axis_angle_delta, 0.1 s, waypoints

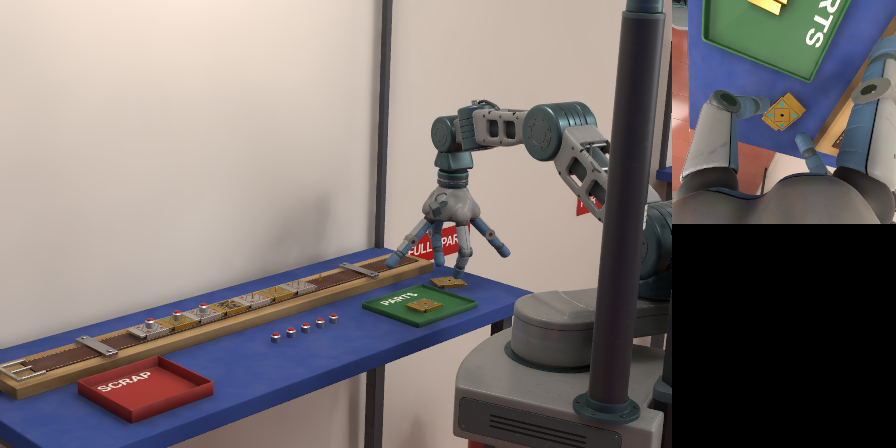R 398 -391 42, 0 0 -100, 75 -66 0, 57, tips 0 -38 158, 123 0 139, 0 38 157, -123 0 139. Base. Camera -378 1567 703, 45 -85 -27, -88 -47 2

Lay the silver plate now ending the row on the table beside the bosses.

position: 2.0 2.4 1.7; rotation: -0.01 0.07 -1.00 0.6; gripper: 5.6; thumb: 0.0 0.1 0.0; index: 0.1 0.0 -0.1; middle: 0.0 -0.1 0.0; ring: 0.0 0.0 0.0
base: 0.0 0.0 0.0
